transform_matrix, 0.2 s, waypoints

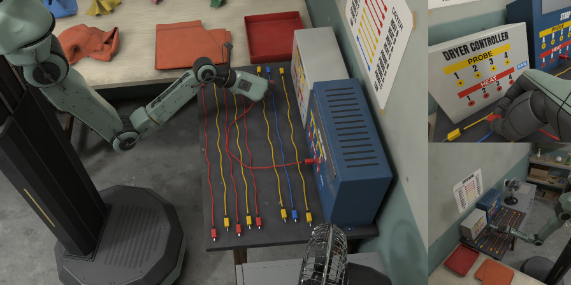R 635 350 59, 38 64 -67, 85 -53 -1, 0, tips 19 42 149, 22 69 151, 8 54 76, -13 51 67. Base. Camera 713 -761 1222, -16 58 -80, 98 17 -7
matrix: 0.357 0.851 0.385 0.635 0.566 -0.525 0.636 0.350 0.743 -0.009 -0.669 0.059; gripper: 0.000; thumb: 0.019 0.042 0.149; index: 0.022 0.069 0.151; middle: 0.008 0.054 0.076; ring: -0.013 0.051 0.067
base: 0.000 0.000 0.000

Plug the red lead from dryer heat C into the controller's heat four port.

matrix: 0.505 0.656 0.560 0.661 0.434 -0.754 0.492 0.307 0.746 -0.005 -0.666 0.059; thumb: 0.022 0.061 0.143; index: 0.025 0.048 0.143; middle: 0.008 0.053 0.077; ring: -0.013 0.051 0.068
